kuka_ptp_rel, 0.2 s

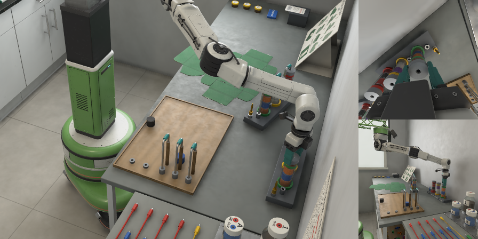R joints 51 81 -99 62 86 -78 37, 925 -290 977, 0 0 -100, -41 -91 0, 48. Torso joints 540. Base. Camera 935 -1534 2121, -26 71 -65, 92 39 6

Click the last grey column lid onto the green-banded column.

PTP_REL {A1 -0.22, A2 -0.52, A3 -0.08, A4 -0.65, A5 -0.29, A6 0.36, A7 -0.34}
GRIP(29.7)
